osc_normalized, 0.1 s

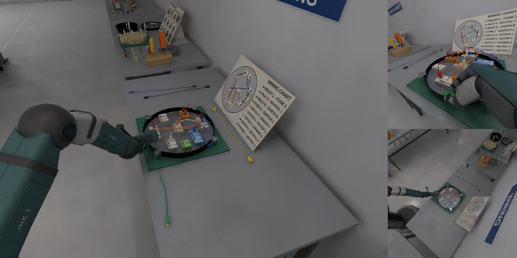R 760 -179 67, 65 35 -67, 47 -88 -1, 1, tips 14 35 124, 16 57 125, 6 45 63. Base. Camera -17 -360 766, 76 -4 -65, -5 -100 0

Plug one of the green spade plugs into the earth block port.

[-0.001, 0.000, -0.006, 0.000, 0.000, 0.000, 1.00, -0.006, -0.019, 0.012, -0.006, 0.025, 0.012, 0.000, 0.000, 0.000, 0.000, 0.000, 0.000]
